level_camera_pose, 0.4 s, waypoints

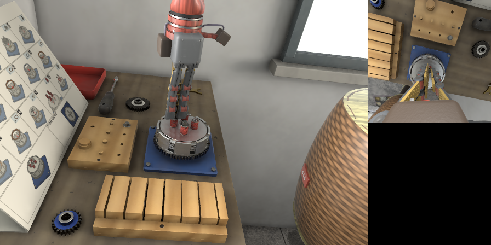R 18 322 544, 0 100 1, -29 -1 96, 6. Base. Camera 1256, 6 55 84, 99 -12 0
R504581386500600501471499596006 B500500500

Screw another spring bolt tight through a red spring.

R505581386501600500564499577000
